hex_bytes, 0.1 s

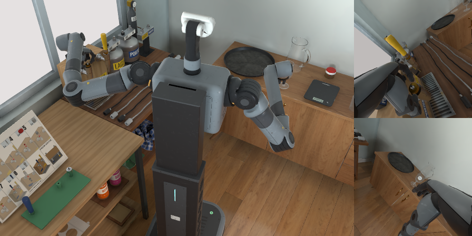R 509 1184 1490, 0 100 0, 32 0 95, 96, tips 17 -13 122, 29 106 123, 6 107 125, -18 107 121. L -488 1119 1611, 0 100 -1, -41 -1 -91, 20, tips 17 -20 108, 26 -70 109, 6 -43 70, -13 -40 63. Base. Camera 1395, 0 68 73, 100 1 0

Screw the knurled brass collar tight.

80080080080080080000080080080080080080080080080080080080080080B7F77EF7F0590CE0800800800800800800800800800800800800800800800
